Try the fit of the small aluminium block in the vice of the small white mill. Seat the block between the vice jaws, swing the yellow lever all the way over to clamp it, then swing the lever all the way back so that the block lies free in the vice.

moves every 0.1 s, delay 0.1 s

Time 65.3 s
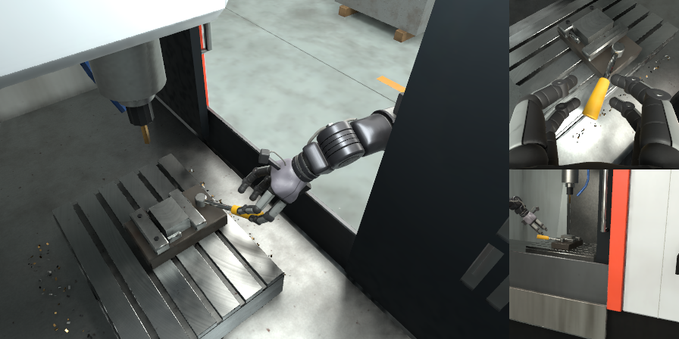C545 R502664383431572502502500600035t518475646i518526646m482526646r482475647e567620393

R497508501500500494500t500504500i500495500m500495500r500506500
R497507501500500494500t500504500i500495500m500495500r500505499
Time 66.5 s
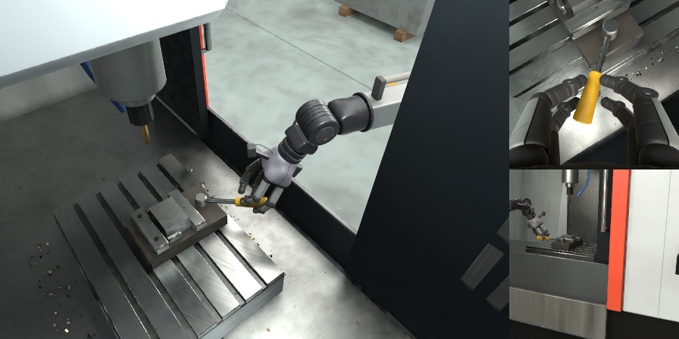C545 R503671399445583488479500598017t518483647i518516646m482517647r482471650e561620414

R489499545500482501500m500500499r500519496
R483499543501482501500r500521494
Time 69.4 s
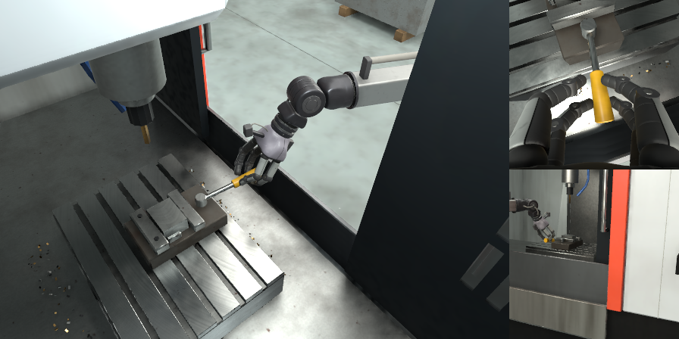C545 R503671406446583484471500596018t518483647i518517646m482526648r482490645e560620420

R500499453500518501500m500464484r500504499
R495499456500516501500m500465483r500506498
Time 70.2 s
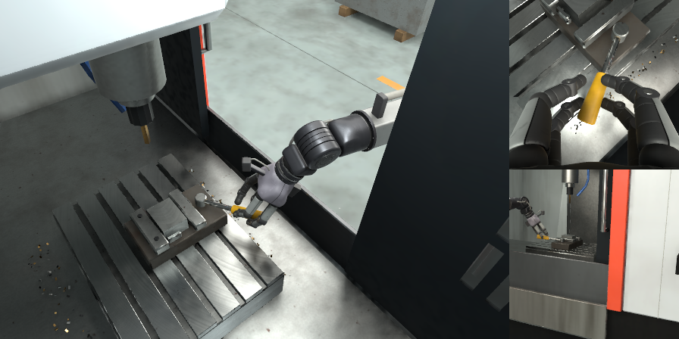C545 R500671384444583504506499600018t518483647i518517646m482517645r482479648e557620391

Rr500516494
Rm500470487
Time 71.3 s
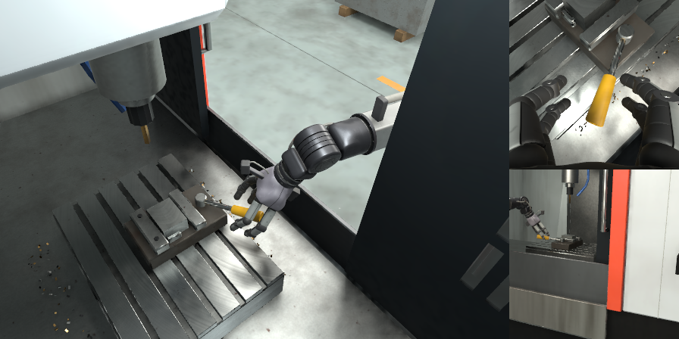C545 R499670382444582503506500600081t518451647i518548647m482552646r482451647e557620390

Rt500482500i500519500m500516500r500481500
Rt500486500i500517499m500516499r500483499
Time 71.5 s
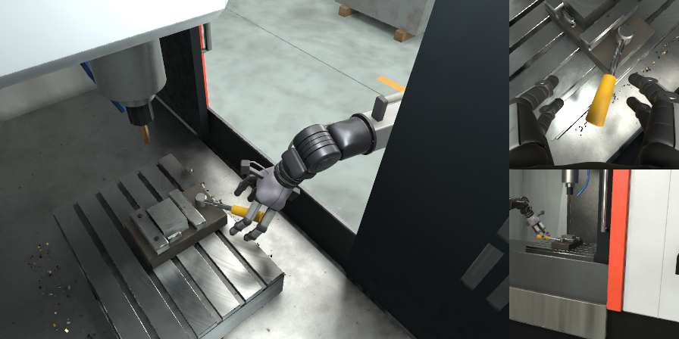C545 R500670382443582503506500600099t518442647i518557647m482558647r482443647e557620390

hold
Rt500495500r500495500
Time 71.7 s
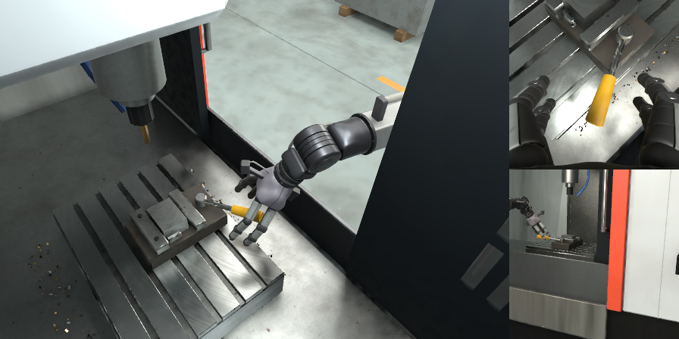C545 R499670382443582503506500600126t518429647i518571647m482571647r482429646e557620390

R501500500t500497499m500501500
R510498501500498501500
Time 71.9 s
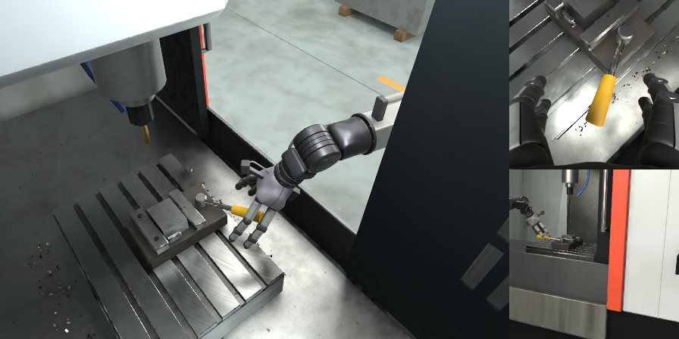C545 R500670382443582503506500600126t518427647i518574646m482574646r482426646e557620390

R521496503500495503500
R532495510500492504500
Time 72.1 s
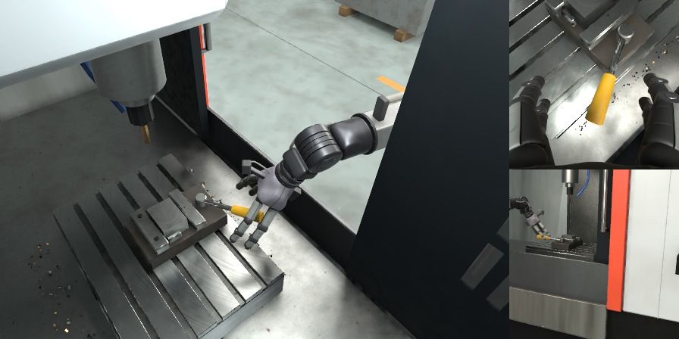C545 R502670382442582502504500600126t518426646i518574646m482574646r482425647e562620392

R538496519500491503500
R538499531501491501500
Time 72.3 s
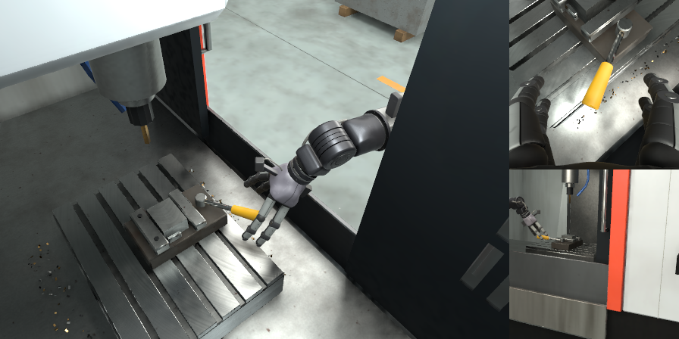C545 R507669383440580499499500600126t518426646i518574646m482574646r482426647e567620394

R533502539501492498500
R529504542500492496500
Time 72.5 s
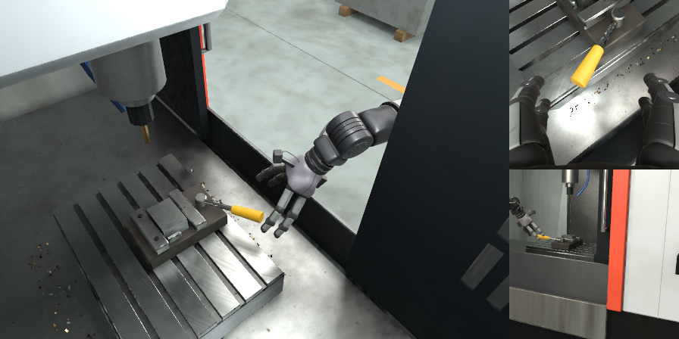C545 R516669390440580496492500600126t518426646i518574646m482574646r482426647e576620402

R528505543500492496500
R529504543501493496500
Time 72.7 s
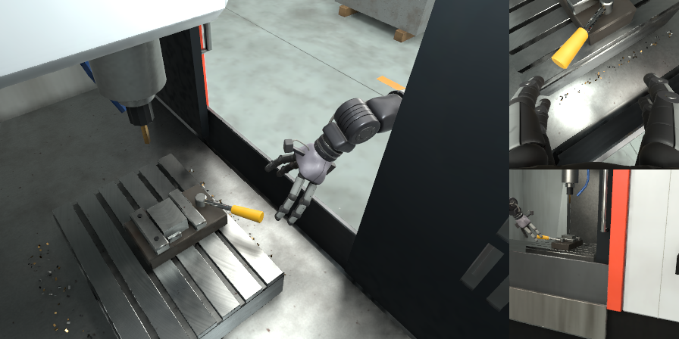C545 R524670401443582491485500599126t518426646i518574646m482574646r482426647e584620418

R528504540501493497500
R522503532500494497500
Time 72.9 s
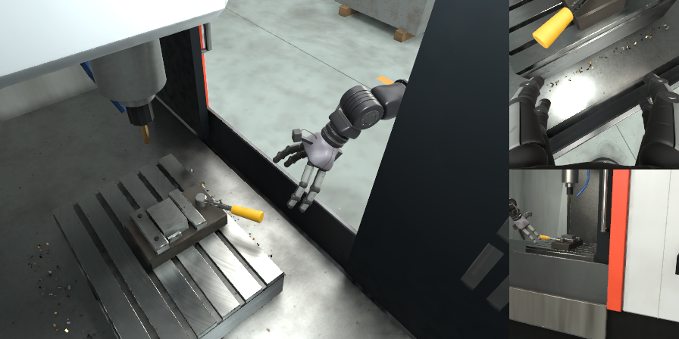C545 R529671408445583489481500598126t518426646i518574646m482574646r482426647e586620422

R517503525500496497500
R509502514
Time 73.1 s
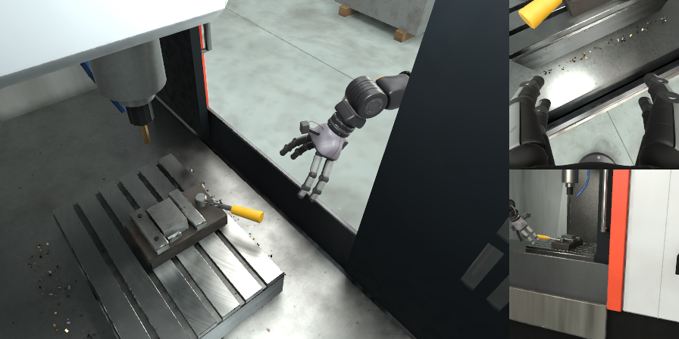C545 R535671417448584486475500597126t518426646i518574646m482574646r482426647e592620433

R503501505
hold
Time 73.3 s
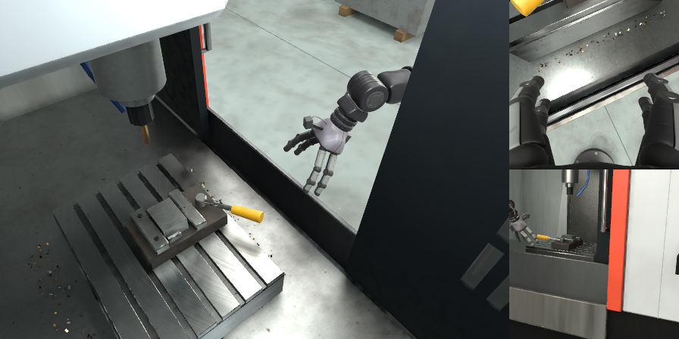C545 R536672419449585486474500597126t518426646i518574646m482574646r482426647e592620434

hold
hold
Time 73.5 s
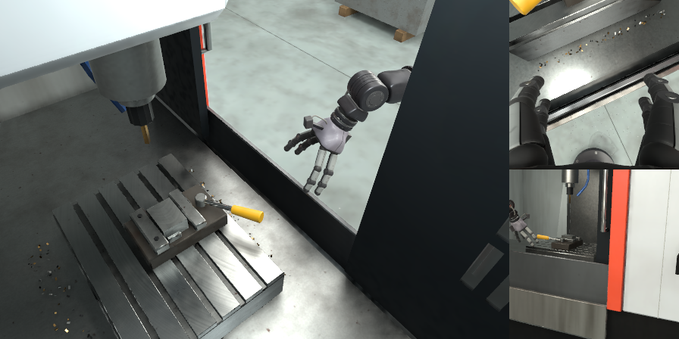C545 R536672419449585486475500597126t518426646i518574646m482574646r482426647e592620434

hold
hold
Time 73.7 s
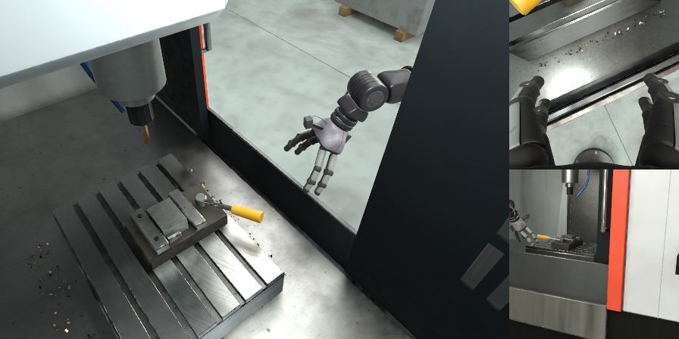C545 R536672419449585486475500597126t518426646i518574646m482574646r482426647e592620434

hold
hold
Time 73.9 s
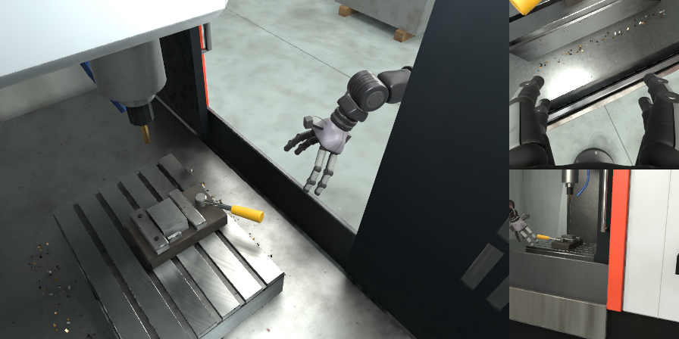C545 R536672419449585486475500597126t518426646i518574646m482574646r482426647e592620434

hold
hold
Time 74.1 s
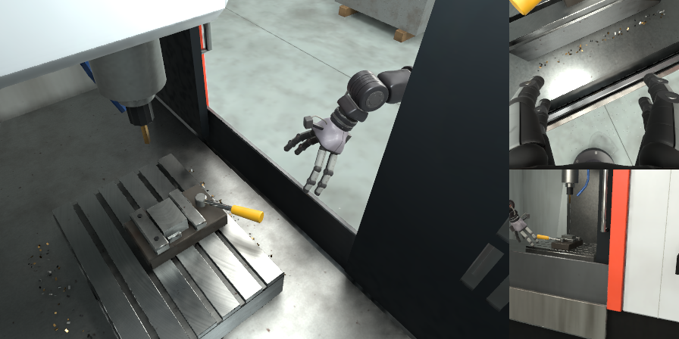C545 R536672419449585486475500597126t518426646i518574646m482574646r482426647e592620434

done
